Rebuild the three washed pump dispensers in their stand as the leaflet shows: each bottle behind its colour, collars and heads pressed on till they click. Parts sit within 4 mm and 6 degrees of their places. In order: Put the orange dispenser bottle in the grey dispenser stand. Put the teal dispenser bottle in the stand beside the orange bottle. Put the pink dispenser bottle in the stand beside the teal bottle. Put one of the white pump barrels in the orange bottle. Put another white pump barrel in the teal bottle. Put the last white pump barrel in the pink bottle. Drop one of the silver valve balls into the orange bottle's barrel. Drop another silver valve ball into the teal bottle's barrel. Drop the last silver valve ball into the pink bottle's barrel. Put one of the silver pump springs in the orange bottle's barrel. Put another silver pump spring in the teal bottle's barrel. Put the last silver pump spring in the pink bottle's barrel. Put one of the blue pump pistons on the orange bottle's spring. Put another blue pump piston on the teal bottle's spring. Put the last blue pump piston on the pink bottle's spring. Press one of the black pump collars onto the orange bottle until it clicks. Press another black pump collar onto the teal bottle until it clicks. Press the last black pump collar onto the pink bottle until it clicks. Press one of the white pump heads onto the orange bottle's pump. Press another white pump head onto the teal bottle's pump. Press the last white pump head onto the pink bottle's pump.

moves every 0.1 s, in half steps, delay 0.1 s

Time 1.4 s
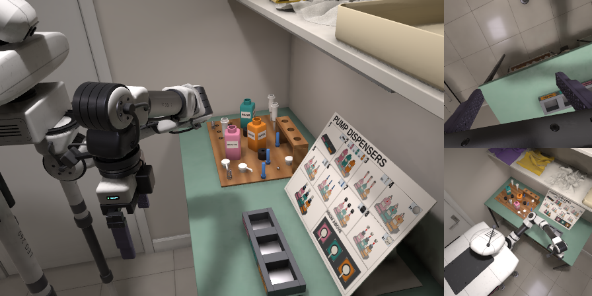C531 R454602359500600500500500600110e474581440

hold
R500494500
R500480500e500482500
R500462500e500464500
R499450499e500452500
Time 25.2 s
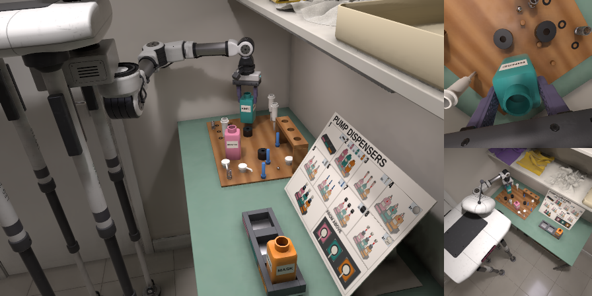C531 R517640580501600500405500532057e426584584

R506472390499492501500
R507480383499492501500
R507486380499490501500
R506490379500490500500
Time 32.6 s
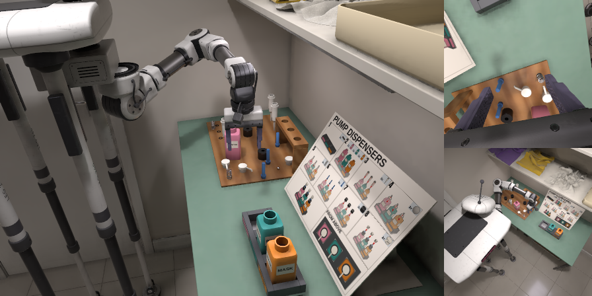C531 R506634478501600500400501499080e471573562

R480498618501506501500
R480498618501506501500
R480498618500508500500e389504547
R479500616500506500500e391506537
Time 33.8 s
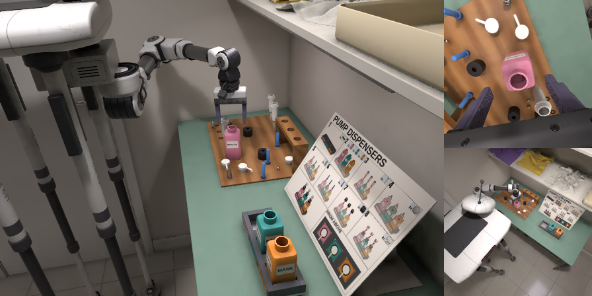C531 R498637525500600500400500508080e428581583

R500518500
R500530500
R500536500
R500536500
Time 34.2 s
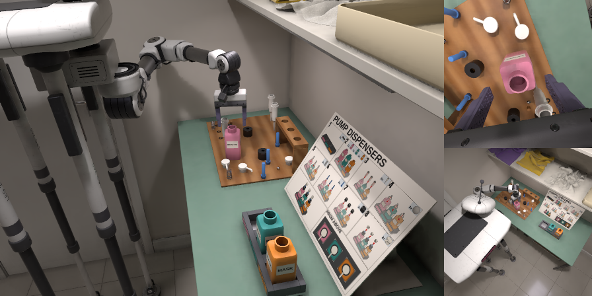C531 R498640525500600501400500508080e428583583

R500536500
R499534499
R499534499
R500530500
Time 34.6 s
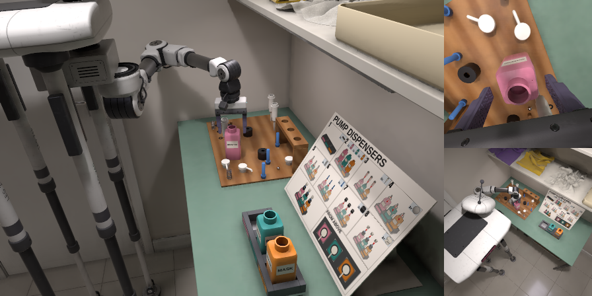C531 R498648525500600500400500508080e429586584

hold
hold
R500500500
R500500500500500500469
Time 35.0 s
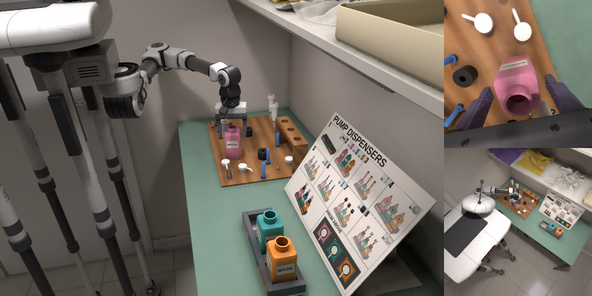C531 R498652525500600500400500508080e429588584

hold
hold
hold
hold
hold
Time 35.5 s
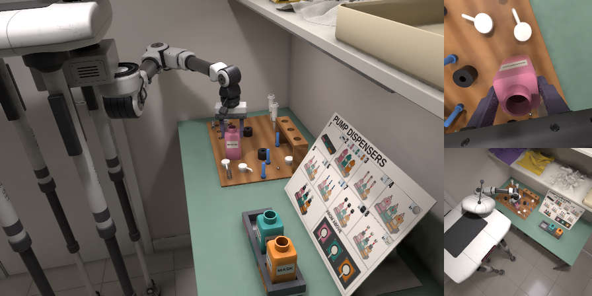C531 R498651525500600500400500508057e429588584

hold
R500500500500500500491
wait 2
R500478497
R502456493
R505444479500498500500
R508448461500496500500
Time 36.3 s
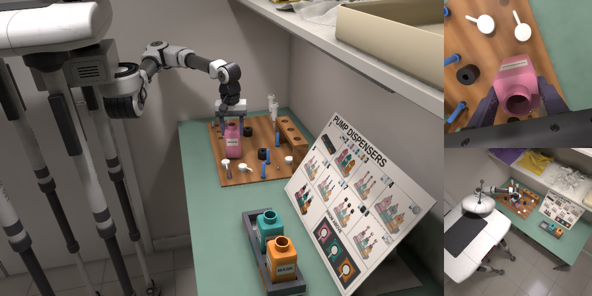C531 R499646524501600500400500508057e430584583

R512458435500494500500
R514470417500494500500
R518482400499494501500
R520492393499494501500
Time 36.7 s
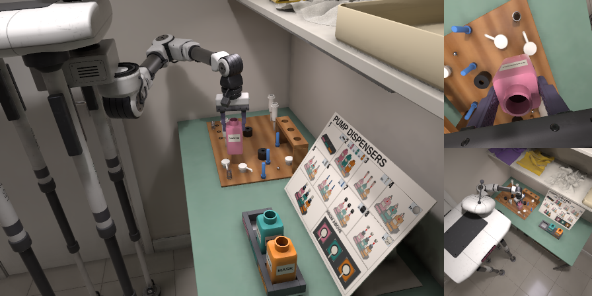C531 R501638510501600501400500504057e444578579

R520498391500492500500
R520500391500492500500
R521500389499492499500
R521500389499492499500
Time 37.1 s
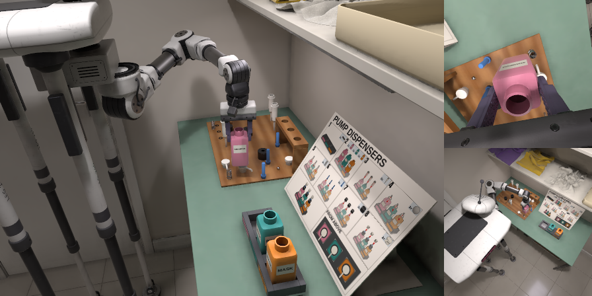C531 R504637491500600501400500499057e460575570

R520500391500492500500
R518500389500494500500
R520502391499494499500
R521502389499492499500
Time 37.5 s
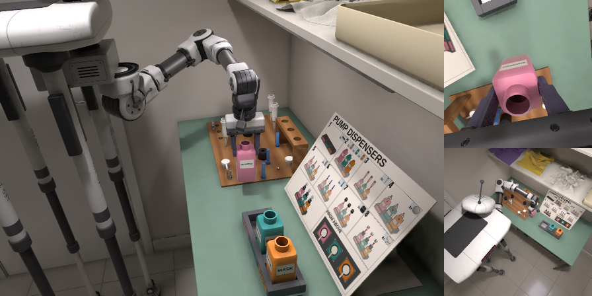C531 R508638468500600501400500494057e479572554

R520500391500492500500
R520500391500492500500
R520502391499492499500
R519506396499494499500
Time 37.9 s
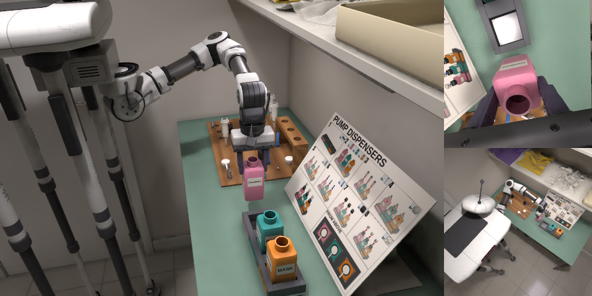C531 R512638445500600501401500488057e492571533

R515516421499496499500
R510524451
R505518479499498499500
R502508493
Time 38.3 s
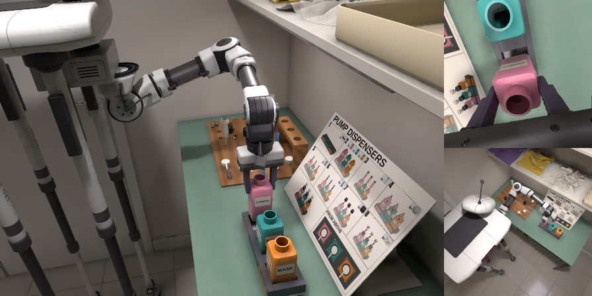C531 R515641429500600501401500485057e499573518

hold
R499500501
hold
hold
R500510500
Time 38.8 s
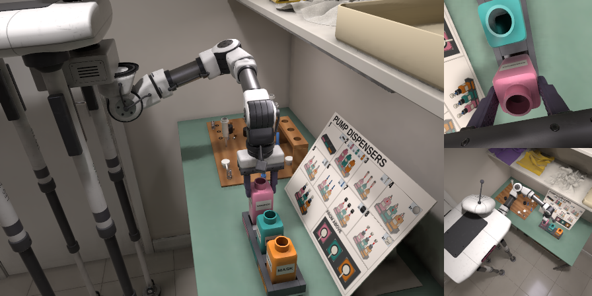C531 R515642428501600500401501484057e499574517

R499520501
R499526501
R500526500
R500528500
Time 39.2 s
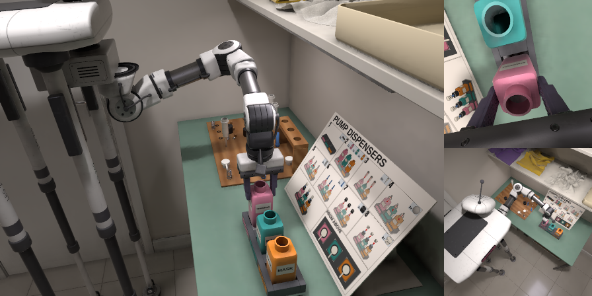C531 R515645428501600500401501484057e499575517

R500530500
R499526501
R499520501
hold
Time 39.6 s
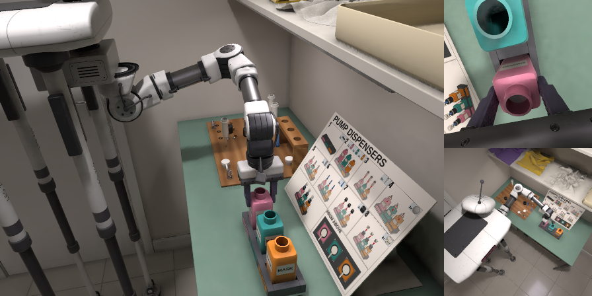C531 R515651428500600500401500484057e500578517

R501504501
hold
hold
R500500500500500500500
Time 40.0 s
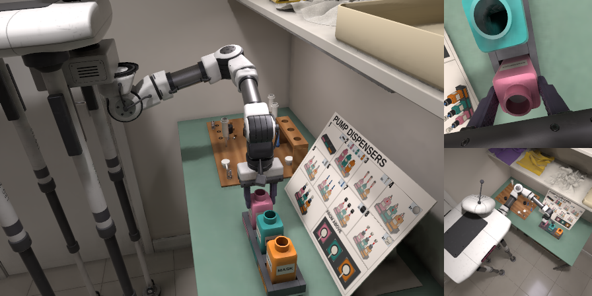C531 R515651428501600500401501484057e500578517

hold
hold
hold
R500500500500500500515
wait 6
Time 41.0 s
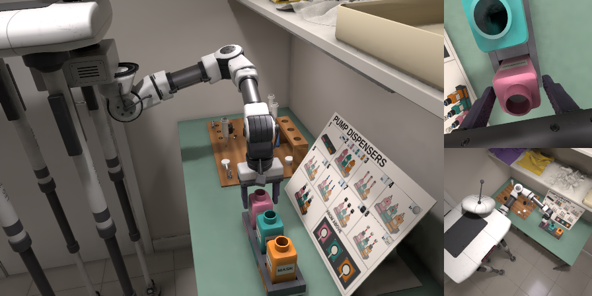C531 R515651428501600500401501484072e500578517

R500484500
R501464501
R501446501
R498440504501500501500
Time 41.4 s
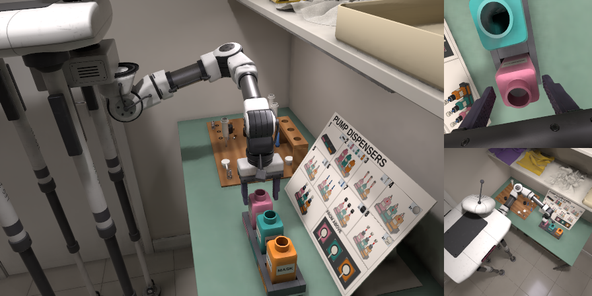C531 R515647428501600500401501484072e500577517

R496444520
R492456542500500500470
R485472573
R480482597
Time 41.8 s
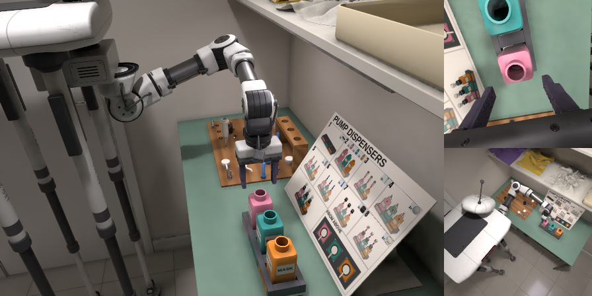C531 R513636434501600500401501484072e497571521

R477492612
R476496616
R474496615
R474496615
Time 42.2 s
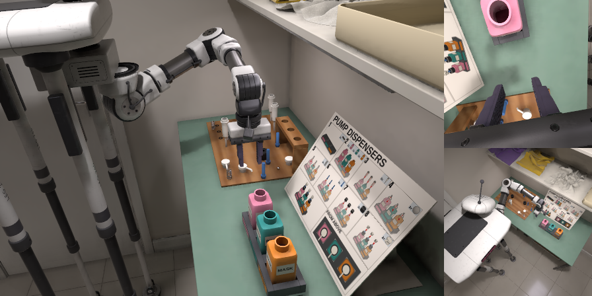C531 R509635456501600500401501484042e487569542

R474496615
R474498615
R476496613
R477496615
